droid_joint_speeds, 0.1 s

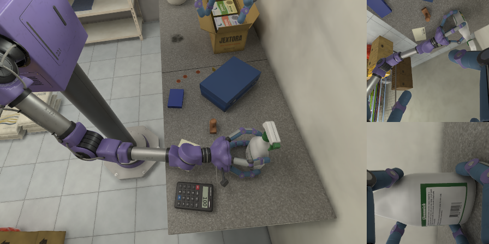R joints 19 14 72 -110 13 -18, 852 -358 76, 99 10 -7, -12 70 -71, 132, tips 0 -72 179, 82 -4 179, -3 80 179, -69 -1 179. L joints 89 -12 31 157 157 -20, 711 -51 442, -18 -61 -78, 94 13 -32, 108, tips 0 64 179, 146 0 157, 0 -63 179, -146 0 157. Camera 643 -638 803, -9 49 -86, 100 3 -9

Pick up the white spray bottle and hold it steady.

[0.00, 0.02, 0.11, -0.48, 0.05, 0.48, 0.40, 0.000, 0.000, 0.000, 0.000, 0.000, 0.000, 0.000, 0.000, 0.000, 0.000, 0.000, 0.000, 0.00, 0.00, 0.00, 0.00, 0.00, 0.00, 0.45, 0.000, 0.000, 0.000, 0.000, 0.000, 0.000, 0.000, 0.000, 0.000, 0.000, 0.000, 0.000]
